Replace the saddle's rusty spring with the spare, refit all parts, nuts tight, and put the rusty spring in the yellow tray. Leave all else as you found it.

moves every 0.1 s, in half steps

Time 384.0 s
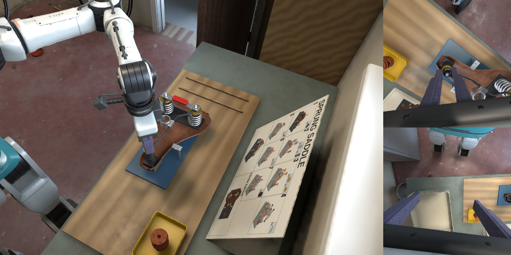C554 R405623286500600500561500579128e348567237 L474680357500600500470500595024e446623426

L500500500498386500500
L500500500500394502476
L500500500500434502500
L500500500500476500500
hold
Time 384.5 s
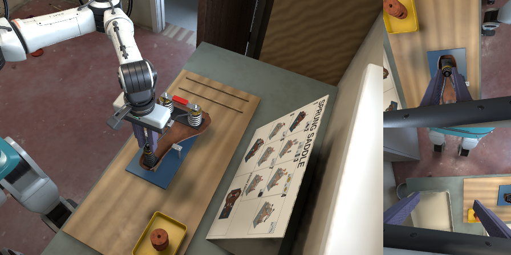C554 R405623286500600500561500579128e348567237 L475680357500600500409500540024e446623426

hold
hold
hold
hold
L500500500500548500500
L500500500500596500500
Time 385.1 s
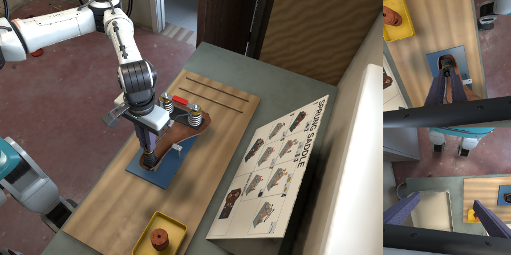C554 R405623286500600500561500579128e348567237 L475680357500600500421500562014e446623426

L500500500500614500500e500496500
L500500500500616500500
L500500500500616500500
L500500500500614498500
L500500500500614498500
